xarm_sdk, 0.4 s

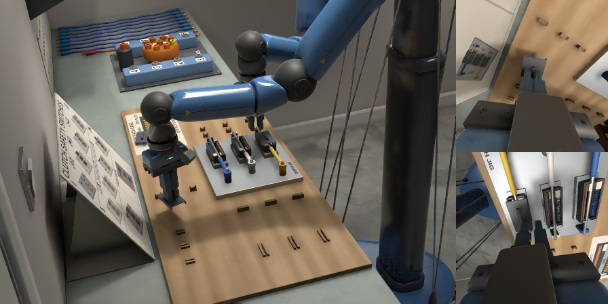R 355 13 100, 1 2 -100, 100 -1 1, 14. L 630 213 74, 0 0 -100, -95 -32 0, 6. Base. Camera 754 1454 890, -19 -84 -50, -96 26 -8
right.set_servo_cartesian([354.9, 13.1, 100.4, 179.2, -1.3, 89.3])
right.set_gripper_position(122)
left.set_servo_cartesian([630.3, 212.7, 74.2, -179.8, 0.2, -71.1])
left.set_gripper_position(50)
base.move(0.0, 0.0, 0.0)

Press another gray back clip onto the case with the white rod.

right.set_servo_cartesian([441.2, -48.4, 95.8, 180.3, -0.5, 85.7])
right.set_gripper_position(142)
left.set_servo_cartesian([577.0, 167.9, 99.2, -180.2, 0.3, -75.8])
left.set_gripper_position(4)
base.move(0.1, 0.1, 0.0)
